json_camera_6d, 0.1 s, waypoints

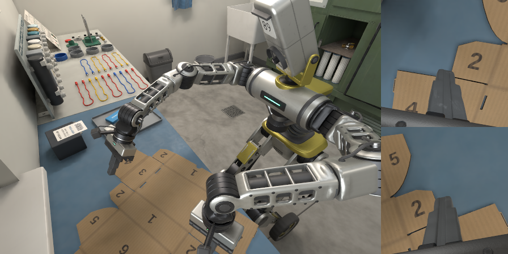R -265 147 708, -39 88 27, -66 -47 58, 0. L 51 299 523, -5 83 56, -80 -37 47, 0. Base. Camera 1428, -2 -77 -64
{"right": {"position": [-0.265, 0.147, 0.708], "rotation": [-0.641, -0.048, -0.766, -0.663, -0.467, 0.584], "gripper": 0.000}, "left": {"position": [0.051, 0.299, 0.523], "rotation": [-0.595, 0.425, -0.682, -0.802, -0.372, 0.468], "gripper": 0.000}, "base": [0.000, 0.000, 0.000]}

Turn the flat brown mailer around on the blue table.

{"right": {"position": [-0.264, 0.165, 0.723], "rotation": [-0.641, -0.048, -0.766, -0.664, -0.468, 0.584], "gripper": 0.000}, "left": {"position": [0.050, 0.316, 0.539], "rotation": [-0.591, 0.434, -0.680, -0.805, -0.375, 0.461], "gripper": 0.000}, "base": [0.000, 0.000, 0.000]}
